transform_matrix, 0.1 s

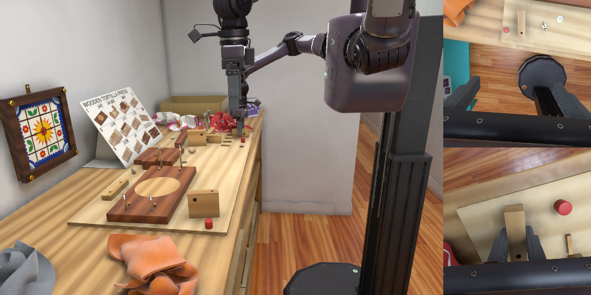R 444 -421 862, 0 0 -100, 24 97 0, 23. L 413 306 1150, 0 0 -100, 0 -100 0, 110. Base. Camera 362 1032 1279, 12 -94 -32, -99 -11 -4
right matrix: -0.970 0.242 0.000 0.444 0.242 0.970 0.000 -0.421 0.000 0.000 -1.000 0.862; gripper: 0.023
left matrix: 1.000 0.000 -0.002 0.413 0.000 -1.000 0.001 0.306 -0.002 -0.001 -1.000 1.150; gripper: 0.110
base: 0.000 0.000 0.000

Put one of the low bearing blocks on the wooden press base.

right matrix: -0.970 0.242 0.001 0.444 0.242 0.970 -0.001 -0.421 -0.001 0.000 -1.000 0.896; gripper: 0.000
